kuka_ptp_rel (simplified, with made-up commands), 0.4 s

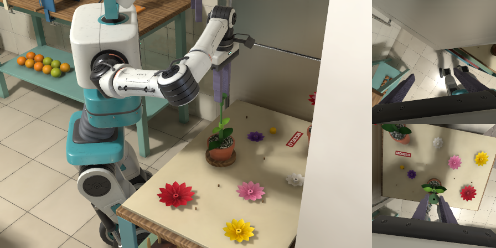R joints 118 52 -93 112 -67 101 -79, 388 -224 1082, 0 0 -100, -64 -77 0, 33. L joints 146 55 -117 105 124 -103 46, 378 287 1155, 0 0 -100, 0 -100 0, 128. Torso joints 358. Base. Camera 145 -1532 1890, 8 82 -57, 99 -12 -3

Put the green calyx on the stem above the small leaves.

R: PTP_REL {A1 -5.41, A2 1.73, A3 -2.06, A4 4.14, A5 -5.57, A6 -5.06, A7 0.97}
R: GRIP(28.7)
